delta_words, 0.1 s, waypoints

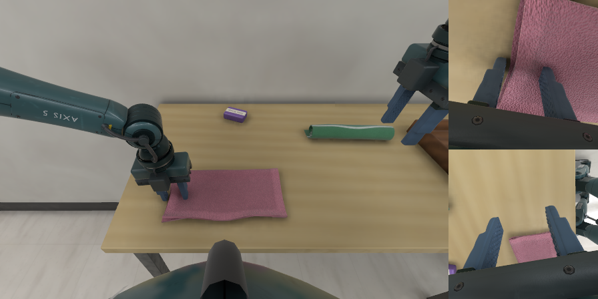R 309 227 287, 0 100 -1, 3 -1 -100, 50. L -120 429 281, 9 100 -1, 100 -9 3, 40. Base. Head 0 45. Camera 445, 0 70 71, 100 0 0

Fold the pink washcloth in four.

R right 1 away 1 tipaway 0 L right 7 down 2 tipright 2 close 15 B500499500 E501500
